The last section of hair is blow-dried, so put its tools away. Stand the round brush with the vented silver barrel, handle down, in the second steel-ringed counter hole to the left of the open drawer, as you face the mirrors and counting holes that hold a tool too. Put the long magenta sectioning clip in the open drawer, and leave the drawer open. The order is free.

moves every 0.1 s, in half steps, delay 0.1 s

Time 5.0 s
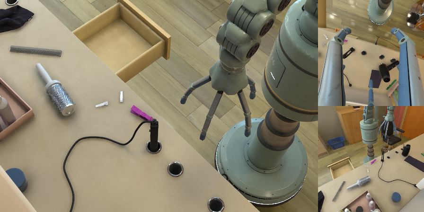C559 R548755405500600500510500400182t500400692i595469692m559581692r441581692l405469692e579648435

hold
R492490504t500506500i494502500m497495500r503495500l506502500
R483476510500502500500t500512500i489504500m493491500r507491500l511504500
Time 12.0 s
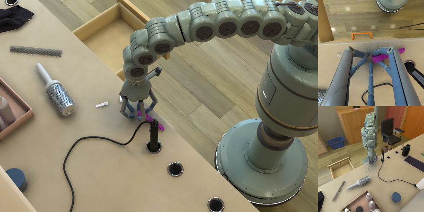C559 R490826443500600499476499403024t500485691i519494692m513517692r490514692l482494691e534722452

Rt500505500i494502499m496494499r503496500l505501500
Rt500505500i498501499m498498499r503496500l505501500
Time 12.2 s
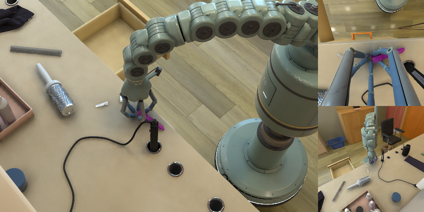C559 R490826443500600499476499403019t500488691i518494692m512517693r491512692l485495691e534721452

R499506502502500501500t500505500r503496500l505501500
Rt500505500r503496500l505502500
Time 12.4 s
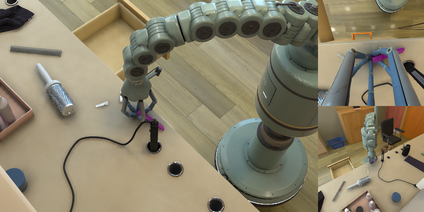C559 R490826443500600499476499403015t500492692i518494692m512517693r493509692l488496691e534722452

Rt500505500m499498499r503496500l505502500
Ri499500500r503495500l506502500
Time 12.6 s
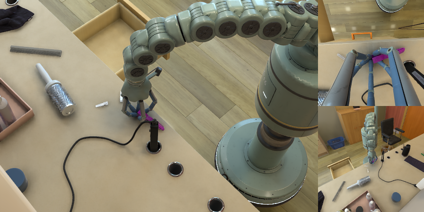C559 R490826443500600499476499403012t500494692i518494692m512517692r495507692l490497692e534721451

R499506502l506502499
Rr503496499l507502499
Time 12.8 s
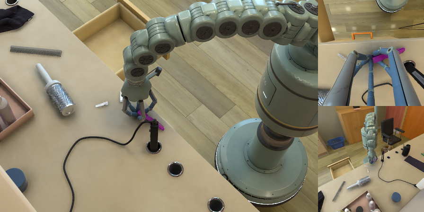C559 R489826443500600500476500403009t500495693i519494692m512517692r496506693l491497693e534721451

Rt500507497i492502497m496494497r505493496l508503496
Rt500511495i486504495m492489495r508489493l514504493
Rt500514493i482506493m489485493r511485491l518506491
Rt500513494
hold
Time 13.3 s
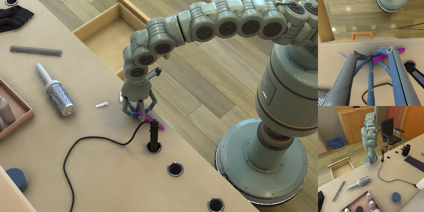C559 R490826443500600500476500403007t500497691i518494692m512517691r497504691l492497692e534721451

hold
R498496503
R497484508
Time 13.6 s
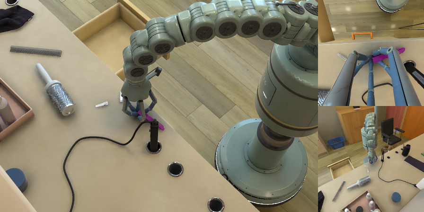C559 R490826443500600500475500403007t500497691i518494692m512517691r497504691l492497692e534721451

R495466511
R497456512
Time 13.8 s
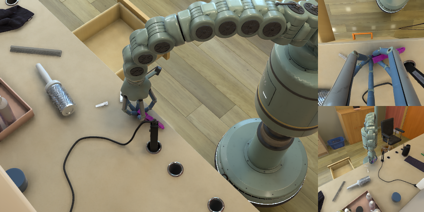C559 R489825444500600500476500403007t500497691i518494692m512517691r497504691l492497692e534721452

R496460509
R498470506
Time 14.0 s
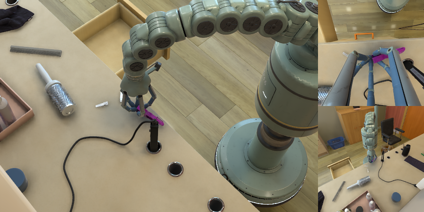C559 R489821445500600500475500403007t500497691i518494692m512517691r497504691l492497692e534718453

R499484504
hold
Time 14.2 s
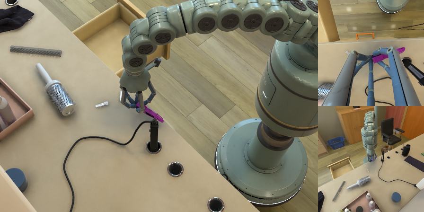C559 R489817446500600500475500403007t500497691i518494692m512517691r497504691l492497692e535716454

R500500500
hold
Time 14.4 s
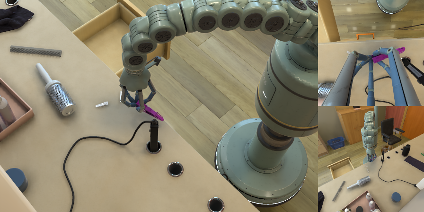C559 R489817446500600500475500403007t500497691i518494692m512517691r497504691l492497692e535715454

hold
R495498518500502500500
R489496541499508502500
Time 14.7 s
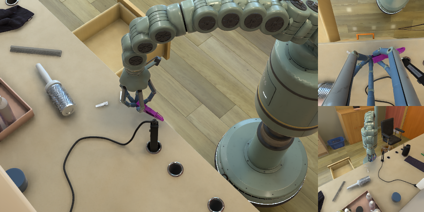C559 R489817446500600500476500403007t500497691i518494692m512517691r497504691l492497692e535715454

R481496571499518504500
R476496593500526507500
